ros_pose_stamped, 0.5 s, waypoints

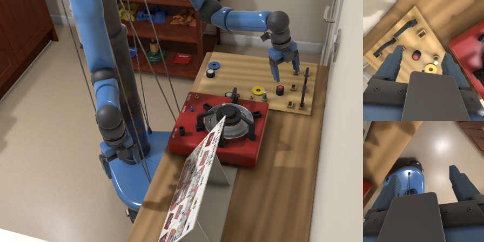R 403 -487 146, 4 -3 -100, -34 -94 2, 94. L 655 168 189, 20 7 -98, -47 -87 -16, 76. Base. Camera 1166 -1031 1259, -46 52 -71, 80 60 -8
right_pose: {position: {x: 0.4026, y: -0.4869, z: 0.1459}, orientation: {x: 0.985, y: -0.172, z: 0.022, w: 0.014}}
right_gripper: {position: 0.0940}
left_pose: {position: {x: 0.6546, y: 0.1679, z: 0.1890}, orientation: {x: -0.963, y: 0.247, z: -0.087, w: 0.060}}
left_gripper: {position: 0.0763}
base: {forward: 0.0000, left: 0.0000, turn_left: 0.000}

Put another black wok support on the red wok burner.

right_pose: {position: {x: 0.4025, y: -0.4869, z: 0.1460}, orientation: {x: 0.985, y: -0.172, z: 0.022, w: 0.014}}
left_pose: {position: {x: 0.7005, y: 0.2198, z: 0.1421}, orientation: {x: -0.982, y: -0.139, z: -0.128, w: 0.027}}
base: {forward: 0.0001, left: -0.0001, turn_left: 0.000}
